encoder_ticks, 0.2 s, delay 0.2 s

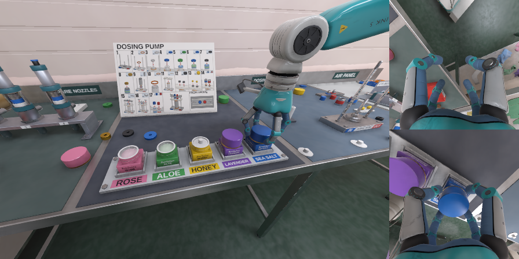R joints 47 82 -67 129 -106 72 -1, 324 -350 59, 0 -1 -100, -50 -87 0, 60, tips 0 -37 123, 37 0 123, 0 37 123, -37 0 123. L joints 69 79 -74 133 -95 78 -111, 335 291 137, 1 0 -100, -100 1 -1, 59, tips 0 36 123, 36 0 123, 0 -36 123, -36 0 123. Torso joints 483. Base. Head -29 34. Camera 154 -42 273, 72 -39 -57, -48 -88 0
2584,2980,1281,3511,837,2871,2042,60,0,-37,123,37,0,123,0,37,123,-37,0,123,2828,2943,1205,3563,968,2936,791,59,0,36,123,36,0,123,0,-36,123,-36,0,123,483,0,0,2048,1723,2440

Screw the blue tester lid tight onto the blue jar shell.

2576,2976,1291,3508,837,2877,2140,51,0,-33,123,33,0,123,0,32,123,-32,0,123,2828,2943,1205,3563,968,2936,791,60,0,37,123,36,0,123,0,-37,123,-36,0,123,483,0,0,2048,1723,2440
